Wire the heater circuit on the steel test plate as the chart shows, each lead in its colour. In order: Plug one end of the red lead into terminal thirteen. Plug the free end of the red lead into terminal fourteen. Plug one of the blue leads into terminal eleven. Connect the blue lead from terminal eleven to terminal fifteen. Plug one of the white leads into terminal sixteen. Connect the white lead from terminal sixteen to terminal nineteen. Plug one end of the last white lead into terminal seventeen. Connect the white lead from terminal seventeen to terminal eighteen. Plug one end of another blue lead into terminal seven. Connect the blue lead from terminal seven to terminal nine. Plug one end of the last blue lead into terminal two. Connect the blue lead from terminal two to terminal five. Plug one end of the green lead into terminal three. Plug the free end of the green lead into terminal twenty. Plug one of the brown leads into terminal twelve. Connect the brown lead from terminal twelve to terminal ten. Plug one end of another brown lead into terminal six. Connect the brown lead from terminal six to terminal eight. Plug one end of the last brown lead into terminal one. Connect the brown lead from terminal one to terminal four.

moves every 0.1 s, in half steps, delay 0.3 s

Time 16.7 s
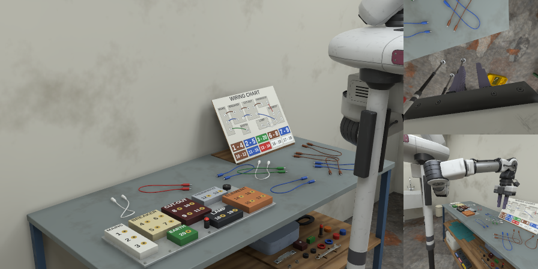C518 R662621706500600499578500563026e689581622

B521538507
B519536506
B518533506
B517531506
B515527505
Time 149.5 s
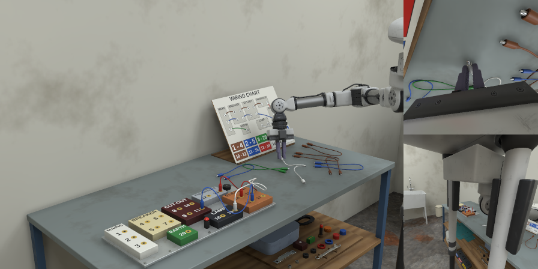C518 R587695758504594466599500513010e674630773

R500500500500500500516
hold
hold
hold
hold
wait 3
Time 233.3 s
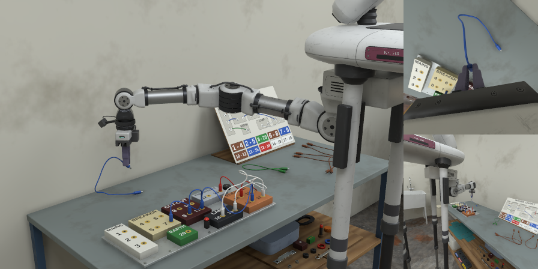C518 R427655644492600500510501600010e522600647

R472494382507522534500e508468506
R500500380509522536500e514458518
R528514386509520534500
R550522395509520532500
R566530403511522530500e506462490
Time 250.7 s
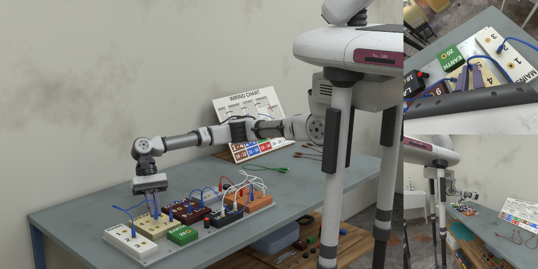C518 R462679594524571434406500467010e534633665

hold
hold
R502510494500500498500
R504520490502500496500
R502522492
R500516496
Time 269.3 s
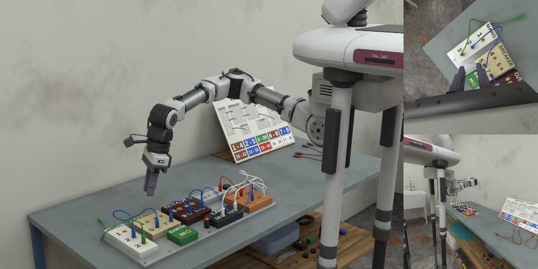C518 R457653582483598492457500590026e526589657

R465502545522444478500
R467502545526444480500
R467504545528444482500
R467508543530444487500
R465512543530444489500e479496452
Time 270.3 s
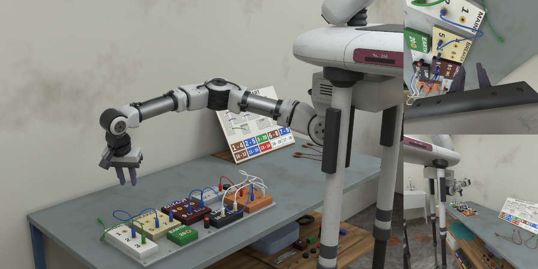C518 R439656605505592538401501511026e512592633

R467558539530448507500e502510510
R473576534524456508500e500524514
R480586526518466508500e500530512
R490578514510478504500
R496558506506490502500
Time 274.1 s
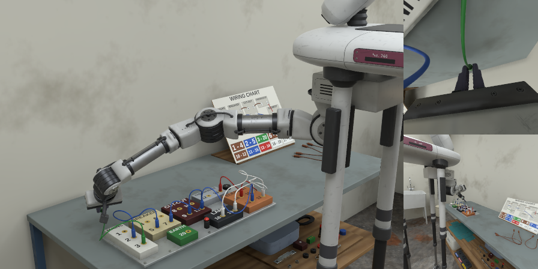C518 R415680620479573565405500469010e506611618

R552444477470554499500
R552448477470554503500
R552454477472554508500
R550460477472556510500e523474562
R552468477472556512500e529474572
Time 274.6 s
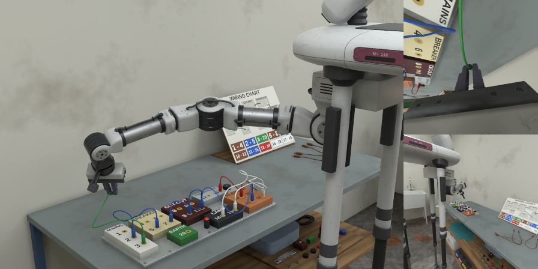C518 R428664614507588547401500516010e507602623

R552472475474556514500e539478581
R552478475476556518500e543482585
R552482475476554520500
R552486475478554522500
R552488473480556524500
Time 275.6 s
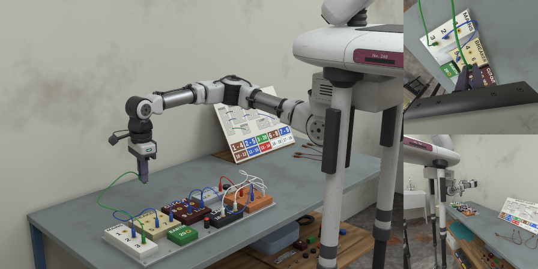C518 R456652601496600499460499592010e530592662

R550504473498554528500
R552508473502554528500
R552512473504554528500
R551518471506554528500e470504475
R550526473508554526500e451518459
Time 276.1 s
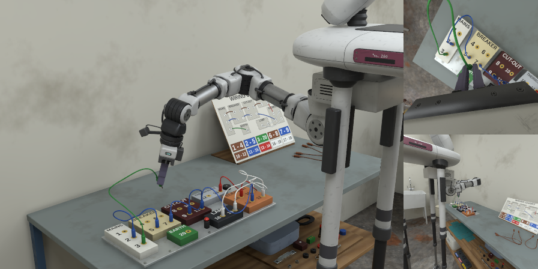C518 R470653594469595503508500600010e538585667

R548544473512554524500
R546560475514550522500
R538580479512540516500e429524417
R526590486508528512500e443534429
R514578494506516506500e461538451
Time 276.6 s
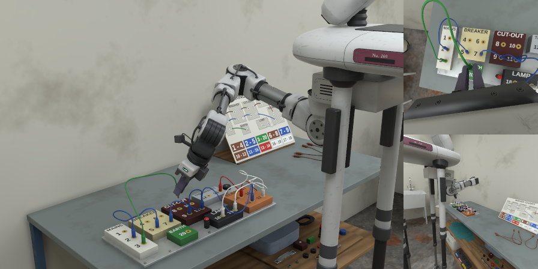C518 R483660588454584529553500585010e525588654

R506556496502508502500e478534478
R502528498
R502510498
hold
hold
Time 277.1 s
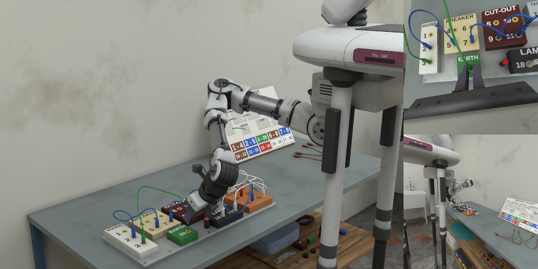C518 R488679585454578542567500574010e515596643

hold
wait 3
R500510504
R498522508
R498522506
R500516502
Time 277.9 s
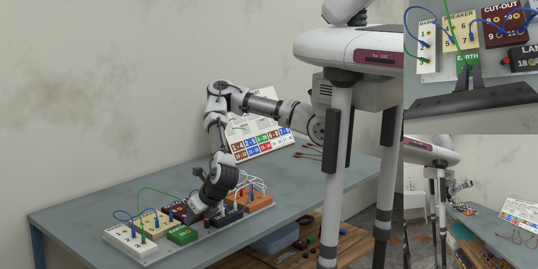C518 R488679585454578542567500574010e515596643

R500516500
R500520500
R500526500498500498500e496508494
R498532502e498512500
R498528502
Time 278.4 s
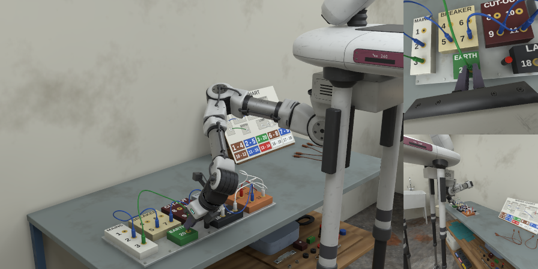C518 R487684586454578542567500574010e515600643

hold
R500516502
R500512500498498498500
R500504500
R500500500500500498500
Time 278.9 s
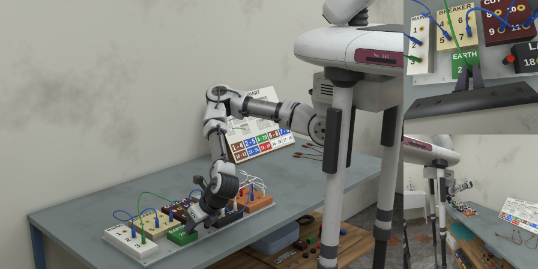C518 R487686586453578542568500574010e514600642

R500498500
hold
hold
R500498500500500500516
hold
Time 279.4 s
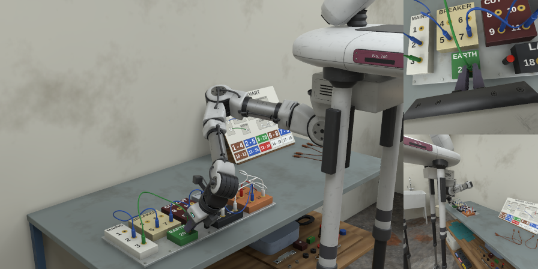C518 R487686586454578542567500574010e515600643

hold
hold
hold
R500502500
hold
hold
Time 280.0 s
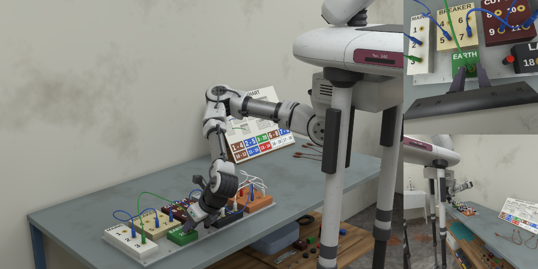C518 R487686586454578542567500574026e515600643

hold
R512482490500500500503
R524460478e496478486
R539434465e494466478
R549418459e494464476
R552410475496508496500e506460492
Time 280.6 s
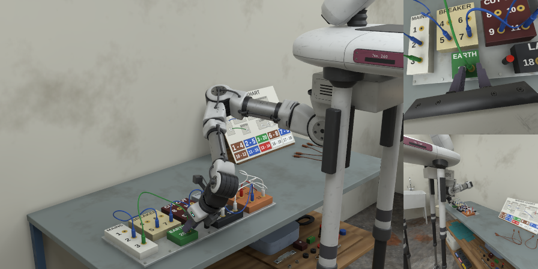C518 R489683585454578542567500574026e514598642

R550412505494518494500e520458520
R537434555488532490500e545472567
R522458596484542488500
R510476620482546488500
R508484624482546488500
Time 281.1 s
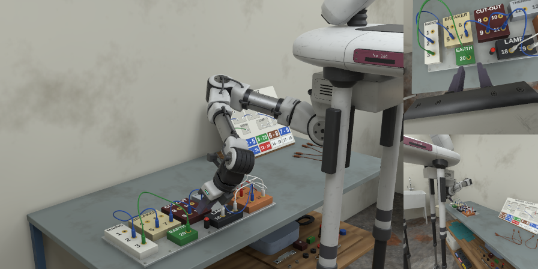C518 R502662581459580543573500568029e518588645

R508486622480546490500e614510610
R506488620480546492500e618508596
R506488620480544496500
R506488620480544496500
R506490618480546498500
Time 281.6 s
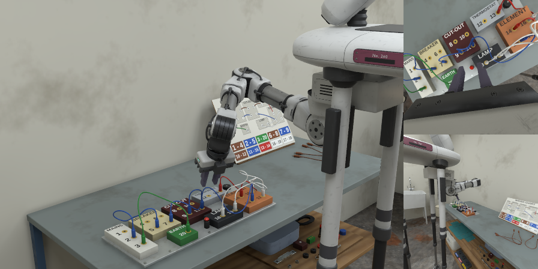C518 R505656611486591539594500533029e546590675

R506490616480546500500
R506492614478546502500e605520532
R506492614478546504500
R506492612478548506500
R508494610478548508500
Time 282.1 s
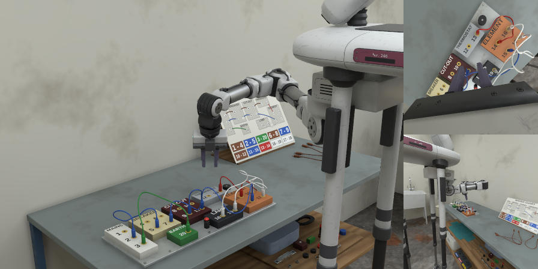C518 R506654642501597523600500492029e576596689

R508496610480550510500
R508496608480550510500e564526503
R506496606482550514500e556520499
R506496606482550516500
R508496604484550518500
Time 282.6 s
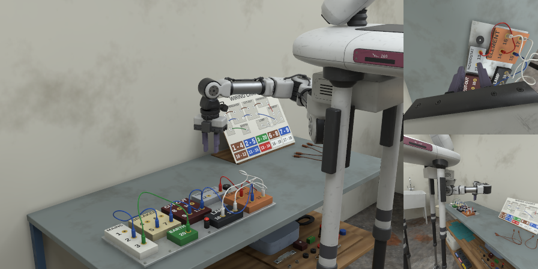C518 R507652671501600502586500449029e597604692

R508496604484552520500
R508500604486552520500e540524497
R510500604490552522500
R518502602492552524500
R528504602494552524500
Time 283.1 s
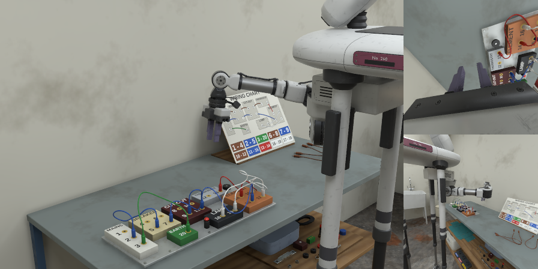C518 R509651699482598488554500416029e609611691

R544508601496550524500e558532483
R558512595498548524500e568530477
R572516591500548522500
R583518587502546522500
R593522584504544520500e573542461
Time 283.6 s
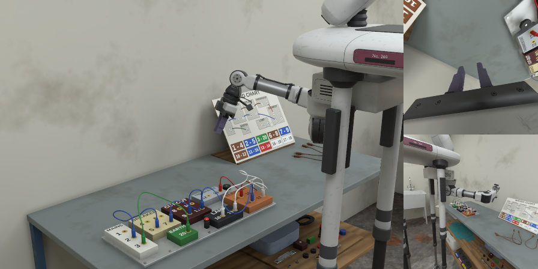C518 R516652726458591496510500401029e622619687

R599524580506540518500e569540457
R605526574506538516500e565542453
R609528568506536516500e559542453
R613530564508534514500e555540451
R617530562508532514500e549536451
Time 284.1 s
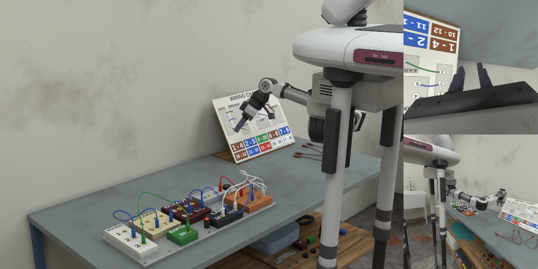C518 R539657748444581517471500404029e640631677

R619532560508532512500
R621532558508530512500
R619532556510530510500e527536458
R621534554510530510500e523530462
R621534552510530510500e517528468
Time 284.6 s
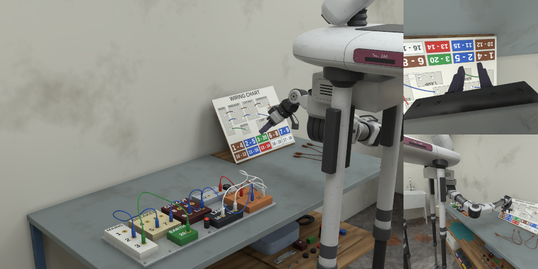C518 R570665765442572539444500417029e652641665

R623536554510530510500e508528474
R621538554510528508500e502526480
R619538554510528508500e496524488
R613538550510528506500e492520494
R601538546510526504500e488516502
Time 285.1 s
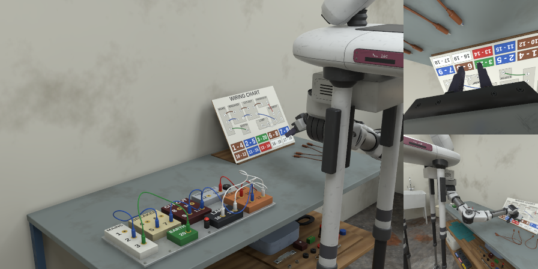C518 R602674780449562560424500435029e655649657

R575534533508520504500e488512504
R548530523506512502500
R522518510504506500500
hold
hold
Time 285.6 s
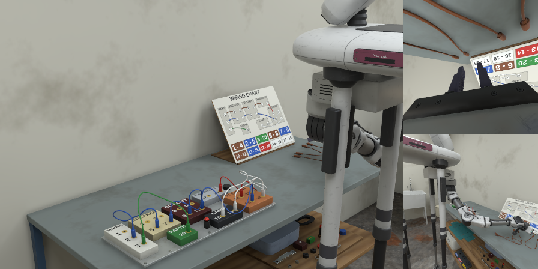C518 R627683792460554574412500453029e652653657

hold
R490502516
R477506532
R465512547
R463516553
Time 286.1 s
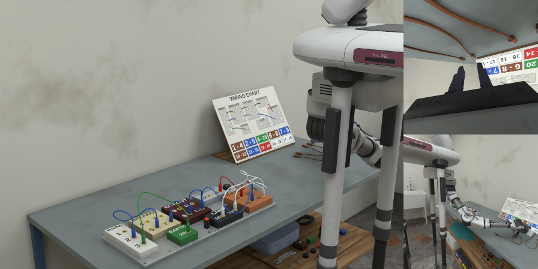C518 R629684793461553576411501454029e651653658

R465522549
R471530540
R484534522
R496532506
R502526500498500500500
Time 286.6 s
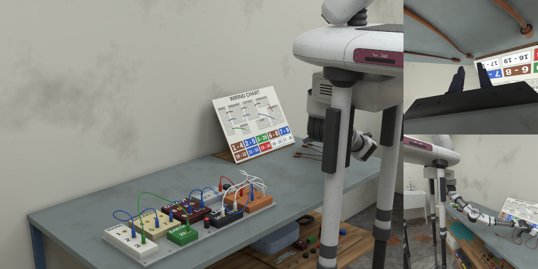C518 R620688805461553575411500454029e638650671

R500520500
R498514500
hold
hold
R498508500498500498471
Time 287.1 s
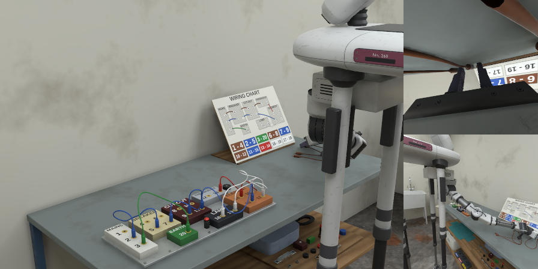C518 R619693807461553576411500454029e634650673

R498504500
R498502500
hold
hold
hold
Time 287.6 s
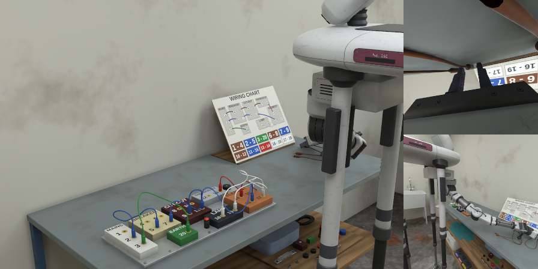C518 R619693807461553575411500454014e635650673

hold
hold
R502480500e516492496
R498454498e530484493
R480422488498494498500e542476487
R458408471494486498500e544472485
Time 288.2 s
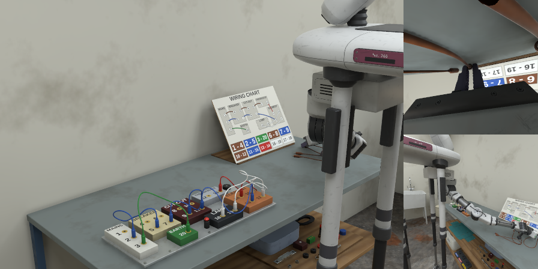C518 R619692807461553575411500454010e636650672

R443400459492480496500e544464487
R431398451490476494500e538456493
R427396447488474494500e530450499
R425398447488474492500e520446506
R423400447488474492500e512444508
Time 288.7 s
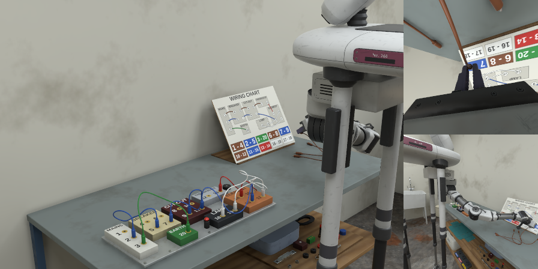C518 R608670798455559567418501443010e647641669

R423400445490474492500e506440514
R423402445490472490500
R421404443490472490500
R417406443490472490500
R417412441490472488500e478432524
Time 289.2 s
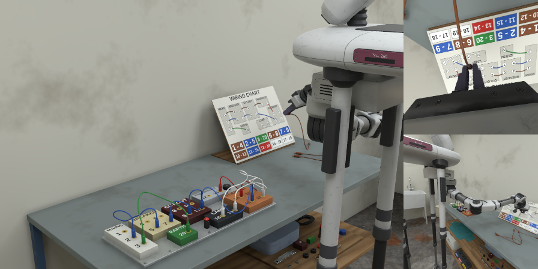C518 R589644784447569549433501426010e650626671

R413416439490470486500e470428527
R413424435490468486500e459434529
R409432432490466484500e452444527
R407444432492464482500e446444527
R401460430492464482500e440452527
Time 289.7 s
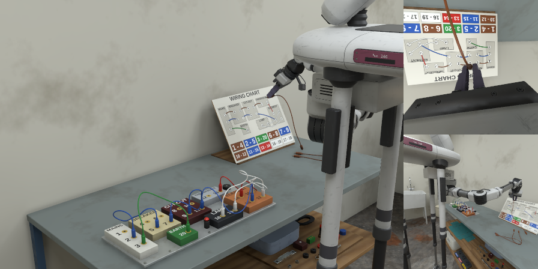C518 R566622767445579529454501411010e643609678

R399476428494462480500e434458527
R401500426494460478500e432472525
R403518426496460478500e430482525
R405534428498460478500e430492523
R407548432500460478500e428500521
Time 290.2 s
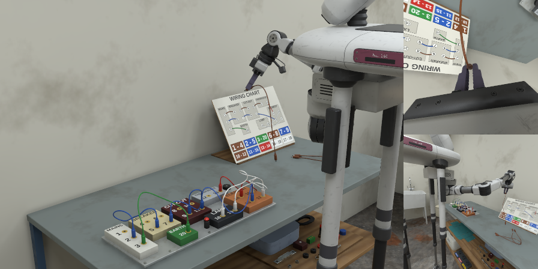C518 R541613748455589507487501401010e627598685

R411558434502462480500e430506519
R415566435502462480500e430506515
R417572437504462480500
R419574439506464480500
R421578441508464482500
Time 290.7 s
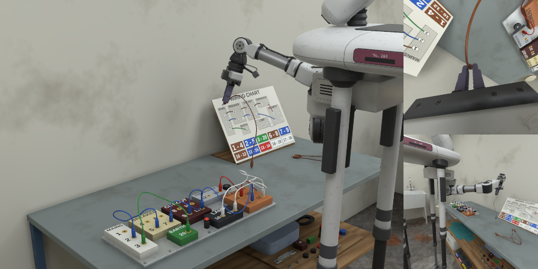C518 R518626730474596494522500403010e608597690

R425580441508464482500e428520503
R429582439510464482500e428514499
R431578435512462482500
R437570427514460482500
R445562423516458482500
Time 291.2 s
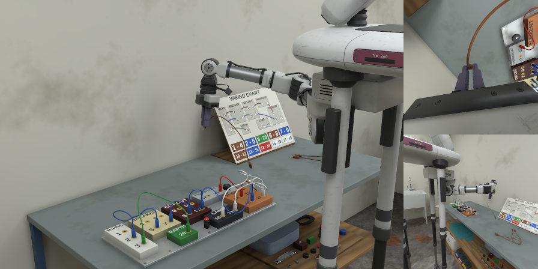C518 R498647714493600496553500415010e588602692

R459550415518454482500e446502489
R474536410520452484500e456492489
R492518406522452486500e466478489
R508500404522452486500
R526478404524452488500
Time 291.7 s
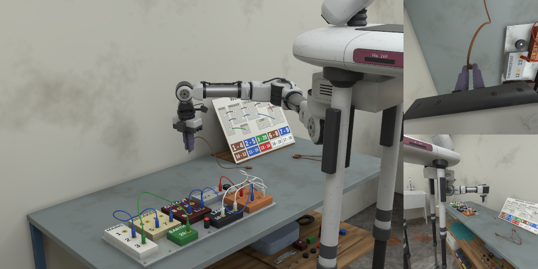C518 R485662693508599512582501443010e572604689

R540468405524454492500e502456494
R550468407524456494500e508452494
R556480409522458494500e504460494
R554512411522460496500e492480494
R547548421520464498500e478500494
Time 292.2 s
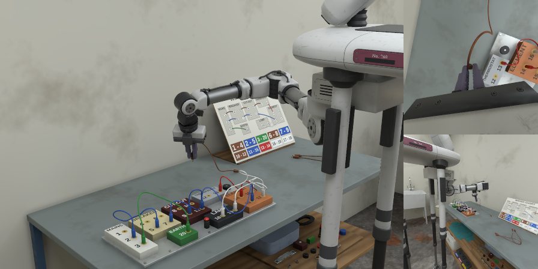C518 R493658668505593538599501483010e570594687

R533580443514474500500e470524495
R521596464508484500500e468542497
R510586482504492500500e472544498
R504560492e484532500
R500530498
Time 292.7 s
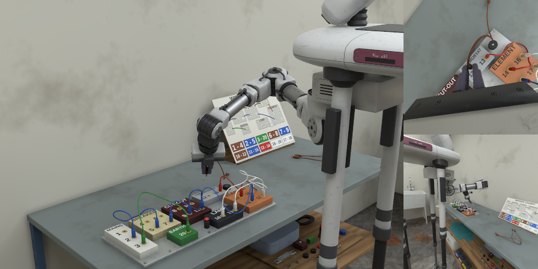C518 R504671651494585552599500511010e565596686

hold
hold
hold
hold
R502510504500500498500
